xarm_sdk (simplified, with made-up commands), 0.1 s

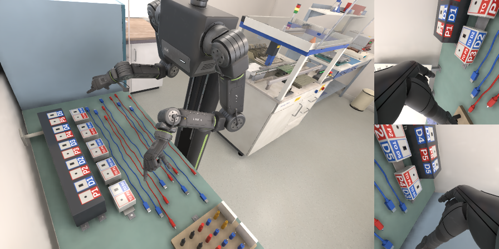R 351 -291 153, 0 -64 -77, 100 0 0, 61, tips 13 -11 103, 13 89 104, 5 37 63, -9 33 56, -18 33 50. L 352 286 154, 0 64 -76, -100 0 0, 61, tips 13 11 103, 13 -89 104, 5 -37 63, -8 -33 56, -18 -32 50. Base. Camera 611 612 743, -56 -53 -64, -77 61 18
right.set_servo_cartesian([351.3, -291.1, 153.5, -179.7, 40.0, 90.3])
right.set_gripper_position(641)
right.move_thumb(12.7, -10.6, 103.2)
right.move_index(12.9, 88.8, 103.9)
right.move_middle(4.7, 36.8, 62.8)
right.move_ring(-8.6, 33.4, 56.0)
right.move_little(-17.6, 32.6, 50.3)
left.set_servo_cartesian([352.4, 286.5, 154.1, 180.0, 40.1, -90.2])
left.set_gripper_position(642)
left.move_thumb(12.7, 10.6, 103.2)
left.move_index(13.1, -89.0, 103.9)
left.move_middle(4.7, -36.7, 62.7)
left.move_ring(-8.1, -33.5, 55.7)
left.move_little(-17.9, -32.5, 50.5)
base.move(0.0, 0.0, 0.0)

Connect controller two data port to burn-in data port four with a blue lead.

right.set_servo_cartesian([351.7, -291.4, 153.1, -179.4, 40.1, 91.0])
right.set_gripper_position(621)
right.move_thumb(12.6, -7.5, 103.8)
right.move_index(12.8, 86.4, 104.5)
right.move_middle(4.7, 36.8, 62.7)
right.move_ring(-8.7, 33.8, 56.0)
right.move_little(-17.3, 32.6, 50.3)
left.set_servo_cartesian([352.8, 287.7, 152.3, 180.0, 40.1, -90.7])
left.set_gripper_position(620)
left.move_thumb(12.7, 7.5, 103.8)
left.move_index(13.1, -86.0, 104.5)
left.move_ring(-8.2, -33.6, 55.6)
left.move_little(-17.7, -32.3, 50.6)
